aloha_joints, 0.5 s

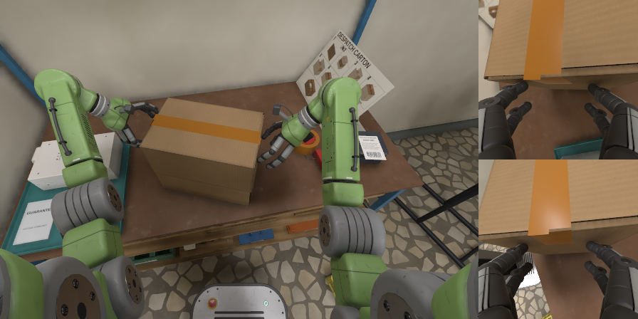R joints 5 -7 82 39 99 -147 86, 521 -87 198, -2 58 -81, 96 -21 -17, 90, tips 18 -55 146, 18 52 146, -18 52 147, -18 -53 147. L joints 26 16 62 34 90 -139 24, 603 293 203, 23 -52 -82, -91 18 -37, 93, tips 18 54 147, 18 -55 146, -18 -52 146, -18 53 147. Torso joints 668. Base. Head 0 55. Camera 106 1 743, 57 0 -82, 0 -100 0
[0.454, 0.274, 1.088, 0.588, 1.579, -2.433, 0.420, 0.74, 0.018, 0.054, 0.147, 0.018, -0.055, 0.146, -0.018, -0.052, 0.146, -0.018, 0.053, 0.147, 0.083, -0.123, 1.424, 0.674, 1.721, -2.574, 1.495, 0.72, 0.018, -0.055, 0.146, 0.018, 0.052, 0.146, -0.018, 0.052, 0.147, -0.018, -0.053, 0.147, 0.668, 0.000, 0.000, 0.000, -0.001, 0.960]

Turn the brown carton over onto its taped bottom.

[0.561, -0.149, 1.373, 0.814, 1.565, -2.414, 0.567, 0.62, 0.020, 0.052, 0.147, 0.018, -0.049, 0.147, -0.018, -0.053, 0.146, -0.018, 0.053, 0.146, 0.011, 0.299, 1.155, 0.412, 1.764, -2.650, 1.326, 0.71, 0.020, -0.052, 0.146, 0.018, 0.055, 0.146, -0.018, 0.053, 0.147, -0.018, -0.053, 0.147, 0.667, 0.000, 0.000, 0.000, 0.000, 0.960]
